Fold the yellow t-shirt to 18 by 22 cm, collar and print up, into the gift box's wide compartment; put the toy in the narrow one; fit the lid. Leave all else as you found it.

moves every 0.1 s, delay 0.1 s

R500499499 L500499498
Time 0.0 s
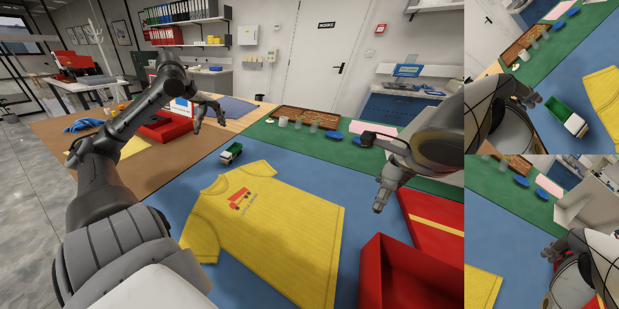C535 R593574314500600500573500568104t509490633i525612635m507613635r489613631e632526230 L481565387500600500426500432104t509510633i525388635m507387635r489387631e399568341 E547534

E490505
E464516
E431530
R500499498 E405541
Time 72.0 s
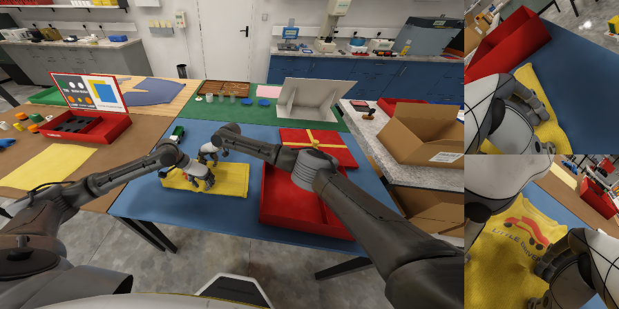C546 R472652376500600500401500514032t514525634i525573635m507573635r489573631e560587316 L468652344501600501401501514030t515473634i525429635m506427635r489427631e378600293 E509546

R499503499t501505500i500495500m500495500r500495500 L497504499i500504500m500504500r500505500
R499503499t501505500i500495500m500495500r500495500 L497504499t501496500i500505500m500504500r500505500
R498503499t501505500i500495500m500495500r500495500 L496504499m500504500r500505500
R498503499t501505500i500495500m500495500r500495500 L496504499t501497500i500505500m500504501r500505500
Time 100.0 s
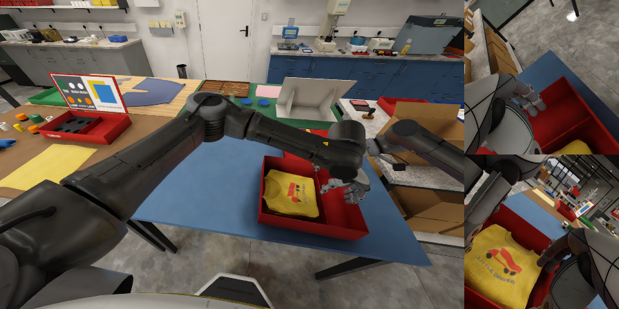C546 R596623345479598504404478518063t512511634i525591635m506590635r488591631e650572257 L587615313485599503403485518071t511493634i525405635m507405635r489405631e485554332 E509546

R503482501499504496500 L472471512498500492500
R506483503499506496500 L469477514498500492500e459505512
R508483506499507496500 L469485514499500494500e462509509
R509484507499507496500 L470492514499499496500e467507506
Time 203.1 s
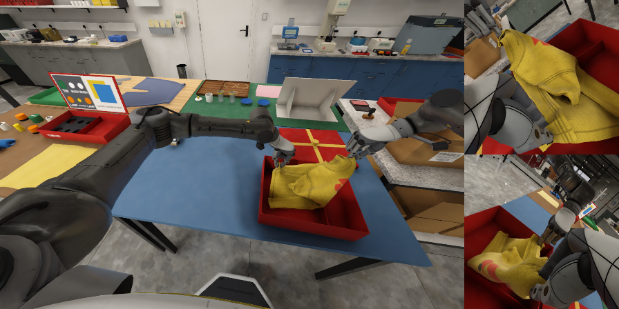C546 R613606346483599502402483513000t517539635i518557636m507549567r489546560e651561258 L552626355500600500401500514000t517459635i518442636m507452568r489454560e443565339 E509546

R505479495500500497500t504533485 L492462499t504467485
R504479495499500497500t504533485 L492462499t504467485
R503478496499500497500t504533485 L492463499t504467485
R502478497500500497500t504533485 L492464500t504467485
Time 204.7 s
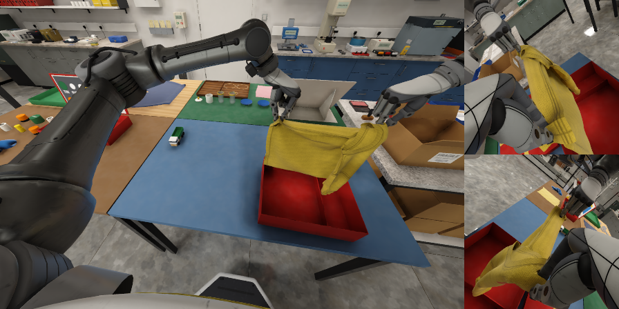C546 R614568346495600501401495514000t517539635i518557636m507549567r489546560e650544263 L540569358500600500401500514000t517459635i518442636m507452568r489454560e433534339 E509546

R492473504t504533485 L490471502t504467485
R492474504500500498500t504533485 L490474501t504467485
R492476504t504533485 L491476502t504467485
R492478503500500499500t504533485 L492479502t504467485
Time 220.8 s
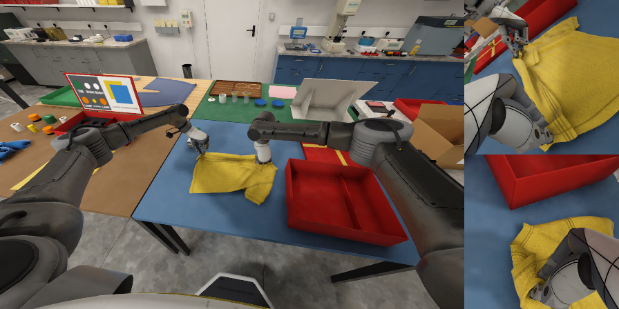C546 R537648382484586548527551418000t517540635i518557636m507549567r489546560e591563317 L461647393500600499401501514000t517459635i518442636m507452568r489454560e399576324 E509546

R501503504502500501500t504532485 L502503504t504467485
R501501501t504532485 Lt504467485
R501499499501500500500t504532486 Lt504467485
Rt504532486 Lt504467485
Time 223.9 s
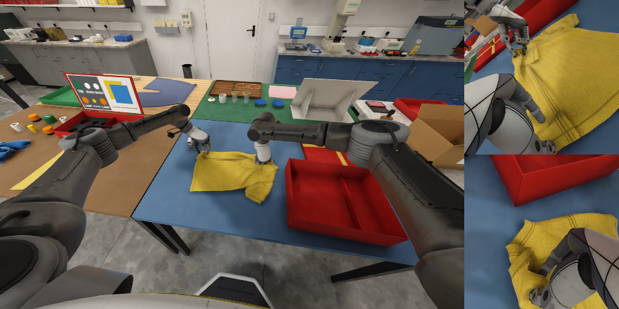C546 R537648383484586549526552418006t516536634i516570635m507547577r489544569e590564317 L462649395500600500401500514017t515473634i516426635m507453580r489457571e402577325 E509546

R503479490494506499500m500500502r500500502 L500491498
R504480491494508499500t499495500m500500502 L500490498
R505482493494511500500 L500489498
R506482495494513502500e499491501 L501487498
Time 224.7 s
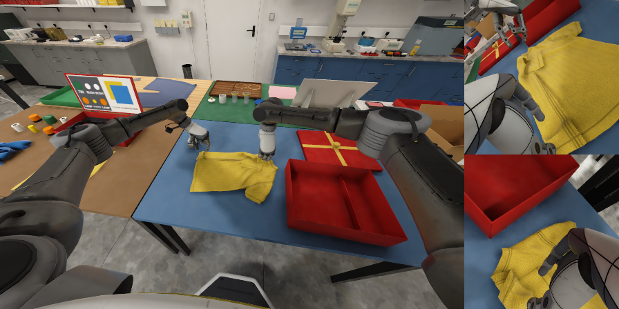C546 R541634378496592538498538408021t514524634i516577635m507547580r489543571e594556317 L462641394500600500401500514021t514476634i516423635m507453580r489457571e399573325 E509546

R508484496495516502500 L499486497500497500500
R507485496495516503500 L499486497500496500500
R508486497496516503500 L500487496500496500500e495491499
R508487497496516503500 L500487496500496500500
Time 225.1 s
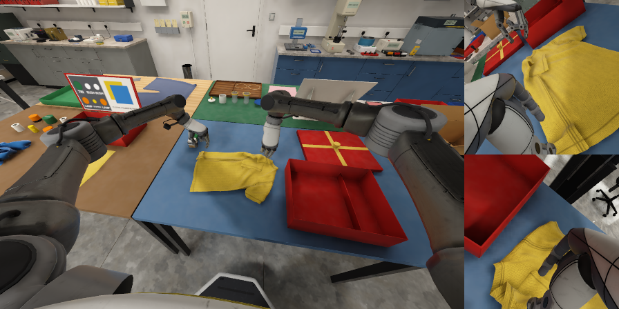C546 R545627376501595532474531408021t514524634i516577635m507547580r489543571e597553316 L461636394500600500401500510021t514476634i516423635m507453580r489457571e396570324 E509546

R508487496495515503500e506495497 L500486496500497500500
R508487497495515503500e506494497 L499486495500497500500
R507488497495516503500e506497497 L498487495500496500500
R507490497495516503500e506499497 L498487495500496500500
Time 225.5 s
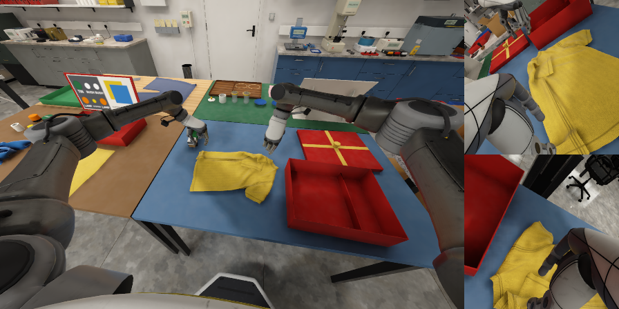C546 R548621375504597524451523416021t514524634i516577635m507547580r489543571e601550315 L461629392500600500400500505021t514476634i516423635m507453580r489457571e392565322 E509546

R506491497496516503500 L499487494500497500500
R506492497496516503500 L498487493500496500500
R506492497495515503500 L498487493500496500500
R505492498495515503500 L497487493500497500500
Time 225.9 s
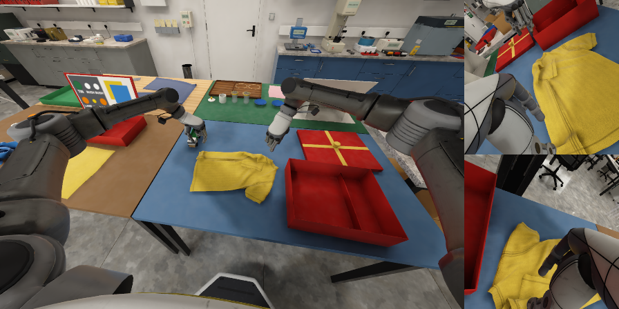C546 R550617374505598517431516429021t514524634i516577635m507547580r489543571e606549312 L460624390500600500400500499021t514476634i516423635m507453580r489457571e388562320 E509546

R505493499496516503500 L498487493500497500500
R505494498496516503500 L497488493500496500500
R504495498496515503500e506499497 L497488493500496500500
R504497498496514503500e506500497 L497489493500497500500
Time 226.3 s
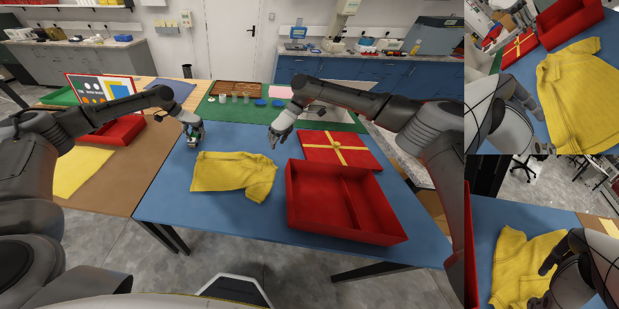C546 R552614374504600508416508447021t514524634i516577635m507547580r489543571e610549310 L458619388500600500400500493021t514476634i516423635m507453580r489457571e384559317 E509546

R503497498497512502500e505501498 L498490493500498500500
R502498498497510502500 L498491494500497500500
R501499499497509502500 L499492495
R501499499498507502500 L499494496500499500500
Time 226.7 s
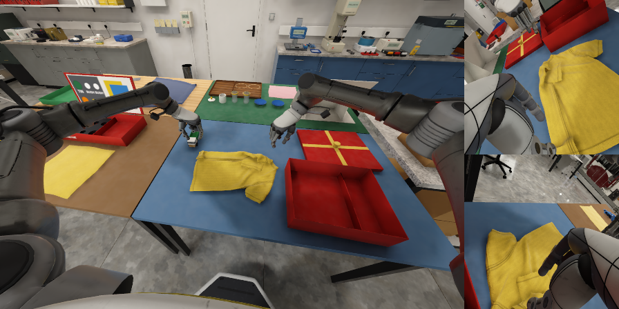C546 R553613373502600502407502464021t514524634i516577635m507547580r489543571e613548308 L457615386499600500401499489021t514476634i516423635m507453580r489457571e381556315 E509546

R501499499499505501500 L499495496500499500500
R501499498500503501500
hold
R501499499
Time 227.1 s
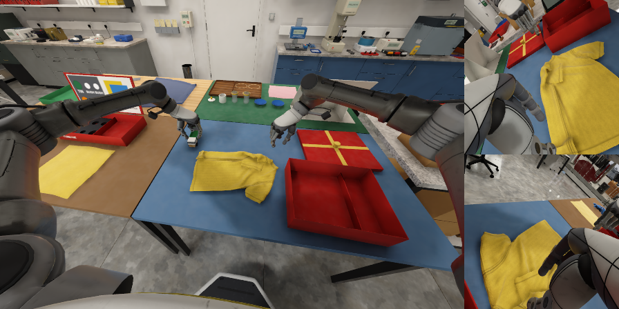C546 R553613373500600500404500472021t514524634i516577635m507547580r489543571e615548307 L456613384500600501401500487021t514476634i516423635m507453580r489457571e379555314 E509546

R501499499500500500500
hold
hold
R499499500500503500500t500499500i500501500
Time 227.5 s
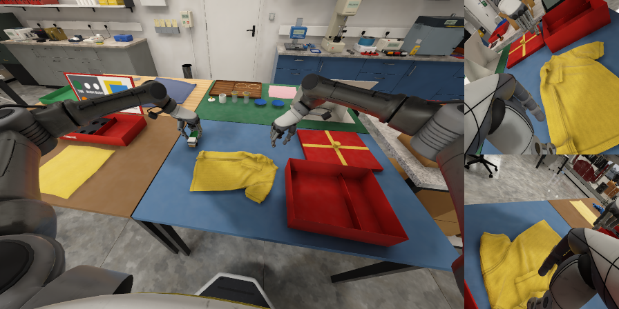C546 R553613373500600500404500472021t514524634i516577635m507547580r489543571e615548307 L456613384500600500401500487021t514476634i516423635m507453580r489457571e380555314 E509546

R498499501500506500500
R497500501500509500500
R495501502500511500500
R494504504501514500500e501497501
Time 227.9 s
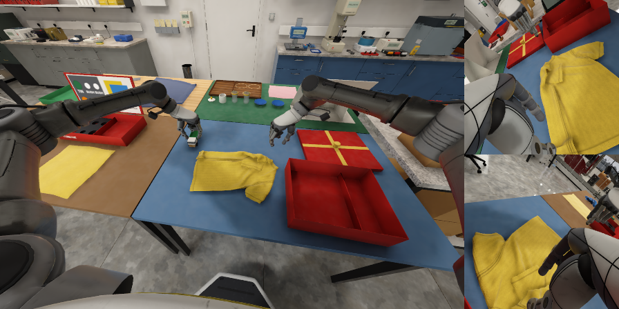C546 R552613374500600499402500482022t514524634i517578636m507547580r489543571e616548306 L456613384500600500401500487021t514476634i516423635m507453580r489457571e380555314 E509546

R493506505501516500500
R492507504500517500500
R492509504500518500500
R492511505501518500500
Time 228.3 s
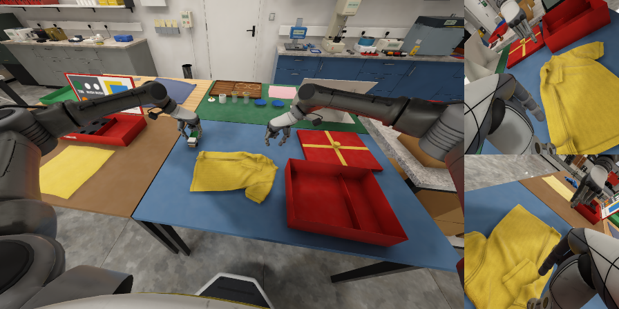C546 R548618377501600499401501510022t514524634i517578636m507547580r489543571e617547305 L456614384500600500401500487021t514476634i516423635m507453580r489457571e380555314 E509546

R492512505501518500500
R491513505501518500500e496497503
R491514505501517500500e494496504
R491516505501517500500e493496504
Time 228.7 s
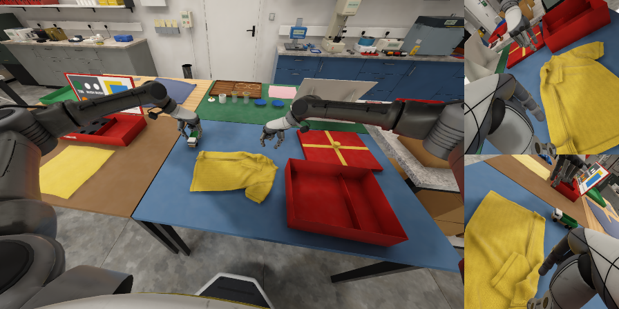C546 R545623380501600499406501534022t514524634i517578636m507547580r489543571e617545306 L456613384500600500401500487021t514476634i516423635m507453580r489457571e380555314 E509546

R491517505501518500500
R491517505501518500500
R490518505501517500500
R489521506502517500500
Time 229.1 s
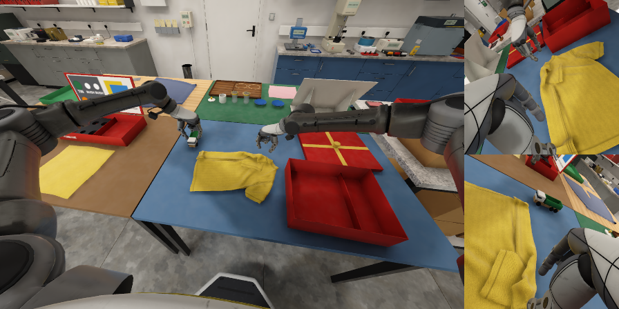C546 R541630383501600498418502557022t514524634i517578636m507547580r489543571e613543308 L456613384500600500401500487021t514476634i516423635m507453580r489457571e380555314 E509546

R489525506502517500500
R492527503501513501500
R496527501501509501500
R499525499501505500500
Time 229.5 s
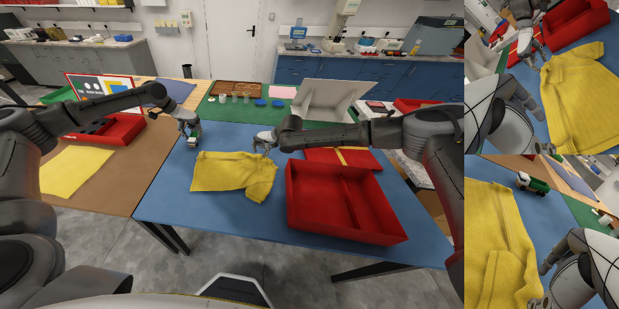C546 R536643385500600499433501575022t514524634i517578636m507547580r489543571e610554310 L456613384500600500401500487021t514476634i516423635m507453580r489457571e380555314 E509546

R500520499
R500511498
R501503499
hold
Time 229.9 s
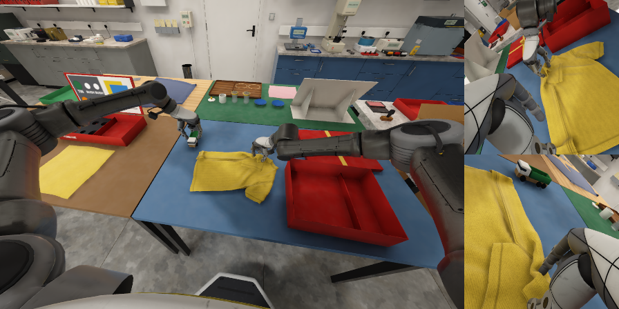C546 R536649386500600499434501576022t514524634i517578636m507547580r489543571e609560310 L456613384500600500401500487021t514476634i516423635m507453580r489457571e380555314 E509546

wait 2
Rt500502500i499498500
Rt501505500i500495500
Ri500495500
Rt501504500i500494500
Rt501504500i500494500
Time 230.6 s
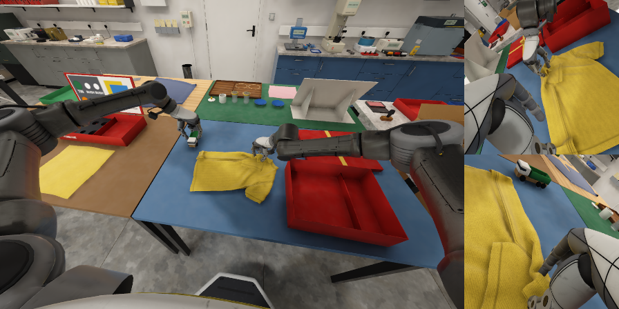C546 R536649386500600499434501576016t515528634i516574636m507547580r489543571e609560310 L456613384500600500401500487021t514476634i516423635m507453580r489457571e380555314 E509546

Ri500494500
Rt501504500i501494500
Ri501494500
Rt501504500i501494500
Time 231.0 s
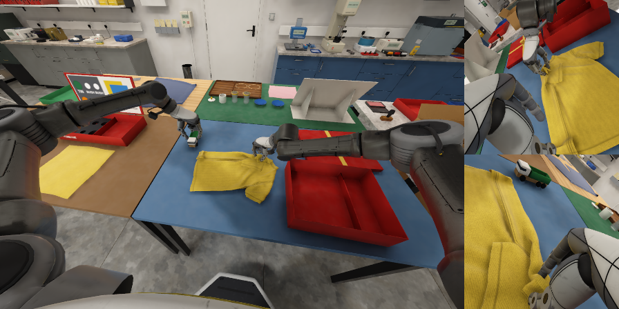C546 R536649386500600499434501576009t515532634i517567636m507547580r489543571e609560310 L456613384500600500401500487021t514476634i516423635m507453580r489457571e380555314 E509546

Rt500504500i500494500
Rt500504500i500494500
Rt501504500i501493499
Rt501505500i501493499
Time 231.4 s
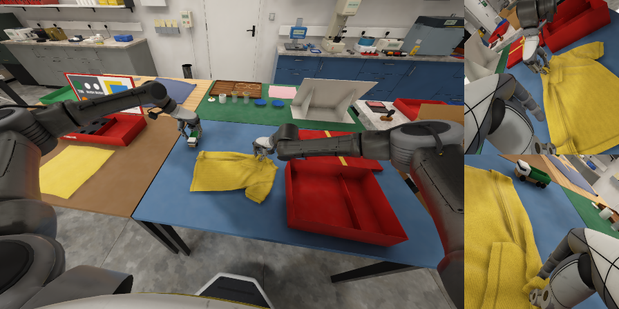C546 R536649386500600499434501576002t516536634i517561636m507547580r489543571e609560310 L456613384500600500401500487021t514476634i516423635m507453580r489457571e380555314 E509546

Rt501505500i501493498
Rt501506500i501493498
Rt501504499i501496499
Rt501508498i501492498m500500499r500500499
Rt501513496i502486496m500500497r500500497
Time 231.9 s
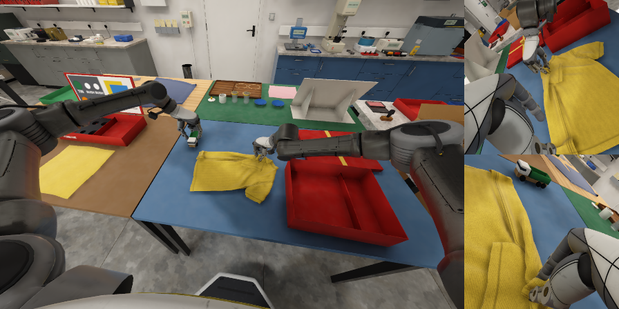C546 R536649386500600499435501576000t516537636i518558636m507547580r489543571e609560310 L456613384500600500401500487021t514476634i516423635m507453580r489457571e380555314 E509546

Rt502515495i503484494m500500496
Rt502515495r500500497
Rt502516495i502486495m500500497r500500497
Rt502515496m500500497r500500497
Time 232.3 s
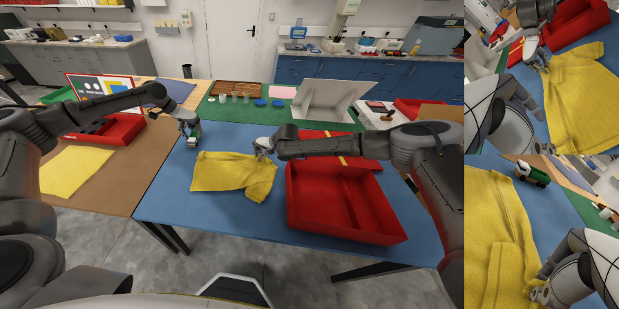C546 R536649386500600499435501576000t516537635i519557636m507547576r489543568e609560310 L456613384500600500401500487021t514476634i516423635m507453580r489457571e380555314 E509546

Rt502515496m500500497r500500497
Rt502516495m500500497r500501497
Rt502516495m500500497r500501497
Rt502516495m500500497r500501497
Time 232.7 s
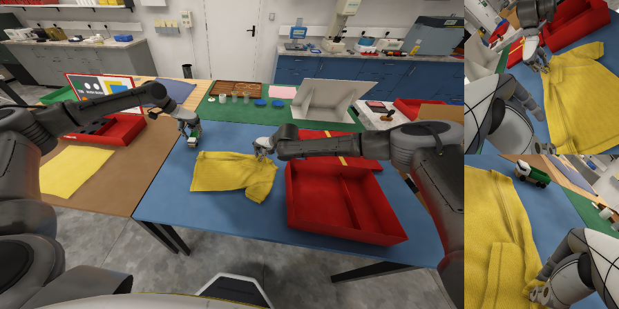C546 R536649386500600499435501576000t516537635i518556636m507547572r489544564e609560310 L456613384500600500401500487021t514476634i516423635m507453580r489457571e380555314 E509546

Rt502516495m500500497
Rt502516495m500501498r500501498
Rt502516495m500501498
Rt502516495m500501499r500502499
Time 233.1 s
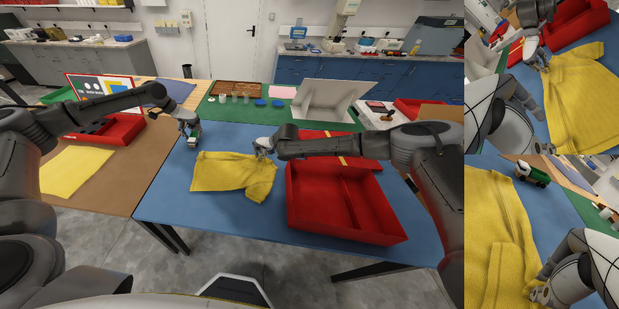C546 R536649386500600499434501576000t516537635i518556636m507548569r489545561e609560310 L456613384500600500401500487021t514476634i516423635m507453580r489457571e380555314 E509546

Rt502516495m500501499
Rt502516495
Rt502516495
Rt502516495
Rt502516495
Rt502516495
R501496499t502516495
R501491500t502516495
R502487501t502516495e497489503
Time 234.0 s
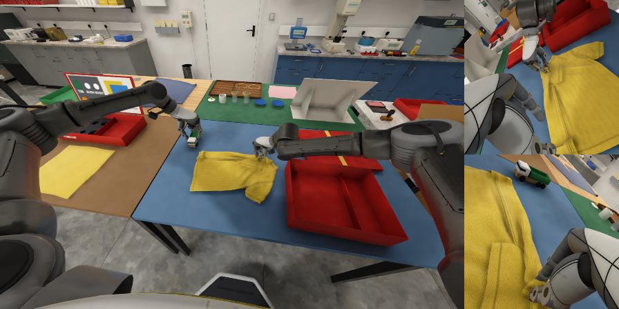C546 R536648386500600499434501576000t516537635i518556636m507549568r489547560e609559310 L456613384500600500401500487021t514476634i516423635m507453580r489457571e380555314 E509546

R502486503t502516495e496486503
R502486505501501500500t502516495e495488504
R503488507t502516495e494489504
R504492509500499500500t502516495e491490505
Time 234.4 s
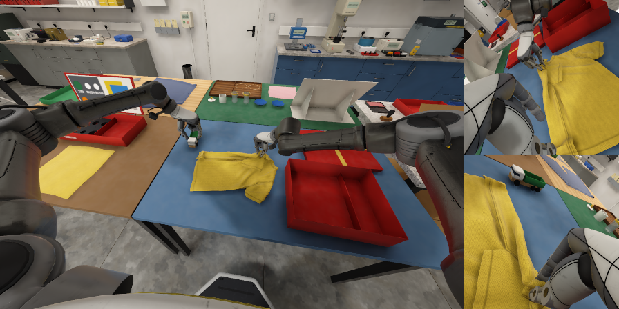C546 R537642388500600500435500576000t516537635i518556636m507549568r489547560e609554311 L456614384500600500401500487021t514476634i516423635m507453580r489457571e380555314 E509546

R504495511t502516495
R504497513500498500500t502516495
R505498515500498500500t502516495
R505498517500498500500t502516495
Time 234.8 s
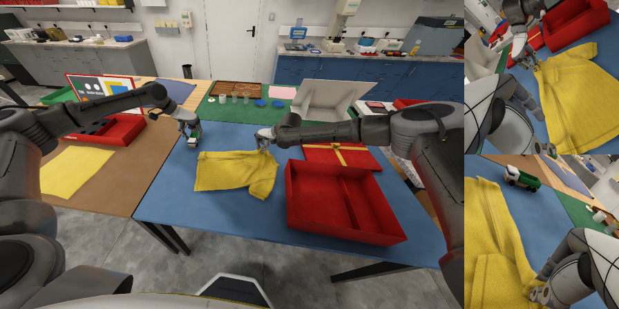C546 R539641394500600500433500574000t516537635i518556636m507549568r489547560e605551313 L456614384500600500401500487021t514476634i516423635m507453580r489457571e380556314 E509546

R506498516501498500500t502516495
R505500514501497500500t502516495
R506502513500496499500t502516495
R504504513500496499500t502516495
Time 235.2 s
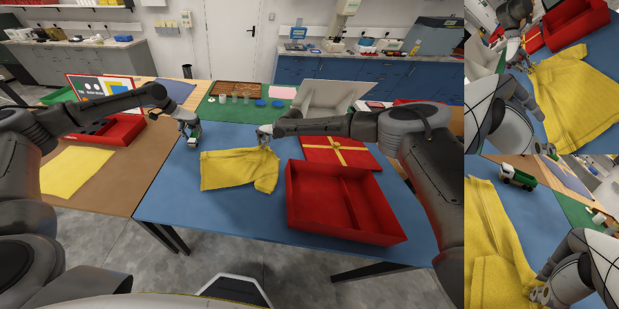C546 R541642403500600500429500571000t516537635i518556636m507549568r489547560e599554316 L456614384500600500401500487021t514476634i516423635m507453580r489457571e380556314 E509546

R504507512501496500500t502516495
R504508511501496500500t502516495
R504508508500497500500t502516495
R503506505500498500500t502516495
